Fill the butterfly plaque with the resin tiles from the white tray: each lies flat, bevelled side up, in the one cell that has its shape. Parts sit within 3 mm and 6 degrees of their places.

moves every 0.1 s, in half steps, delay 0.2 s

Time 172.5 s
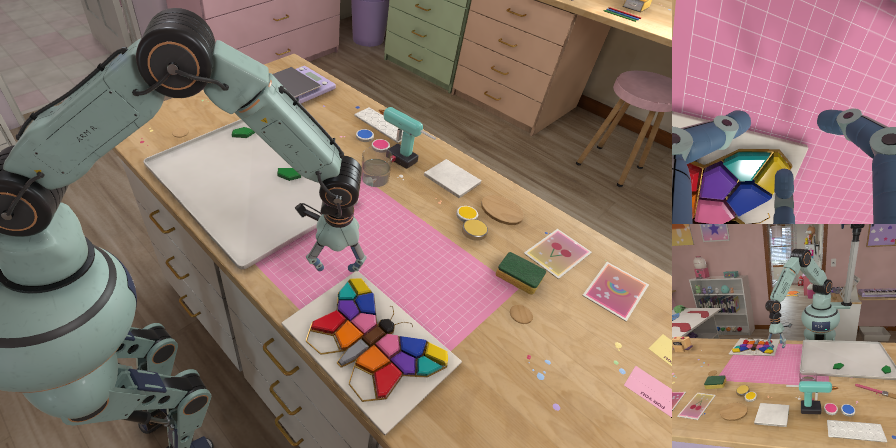C545 R507705433499599511586496551063t500461646i534520647m466520647e449582420

R460502616496502499500
R458504616497502500500
R458504616497502500500
R459506618497502500500
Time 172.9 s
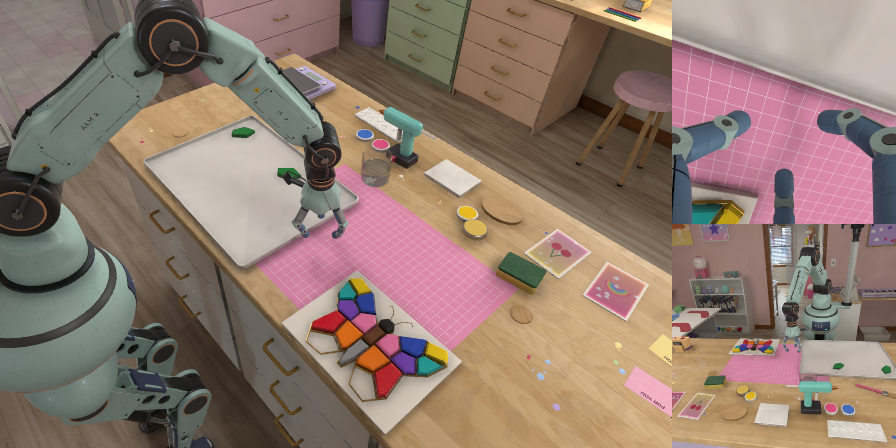C545 R498705458499600507587497550063t500461646i534520647m466520647e443580434

R462506615497502500500
R459508615497502500500
R458508616497500500500
R458510616497500500500
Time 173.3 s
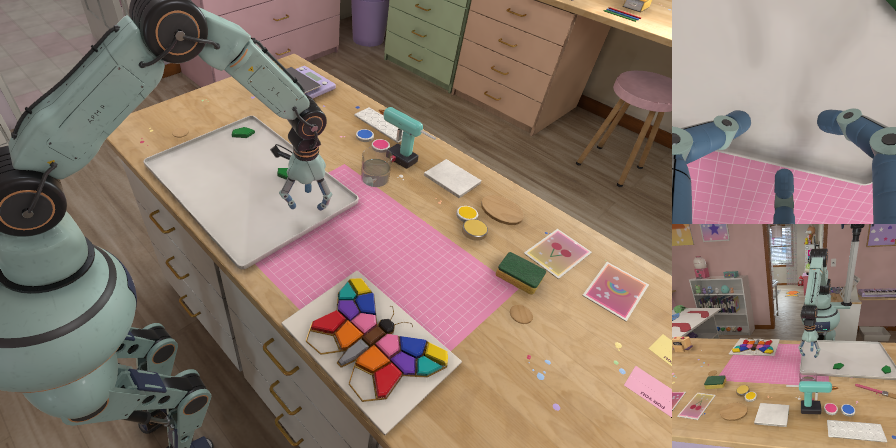C545 R489707484499600504587499549063t500461646i534520647m466520647e439582447

R461510612498502499500
R463510603498502499500
R473510578497500500500
R481508554
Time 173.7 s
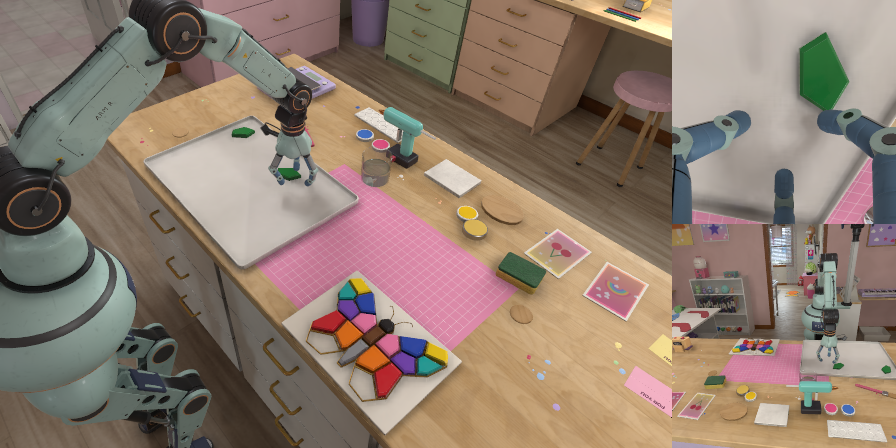C545 R480709508500600501588500548063t500461646i534520647m466520647e434589460

R492504527500500500500
R497502508
hold
R500500500
